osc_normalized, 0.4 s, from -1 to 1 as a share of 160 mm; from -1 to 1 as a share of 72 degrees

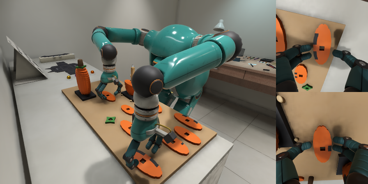R 512 -10 829, 0 -8 -100, 100 -2 0, 51, tips 0 -34 132, 12 34 133, -12 33 133. L 639 404 844, 1 0 -100, 99 14 1, 51, tips 0 35 132, 12 -33 132, -12 -34 133. Base. Camera 853 632 1206, -57 -69 -44, -77 63 1

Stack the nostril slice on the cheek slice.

[0.000, 0.000, -0.041, 0.000, 0.000, 0.000, 0.19, 0.000, 0.000, 0.000, 0.000, 0.000, 0.000, 0.000, 0.000, 0.000, 0.000, 0.000, 0.000, 0.000, 0.000, 0.000, 0.18, 0.000, 0.000, 0.000, 0.000, 0.000, 0.000, 0.000, 0.000, 0.000, 0.000, 0.000, 0.000]
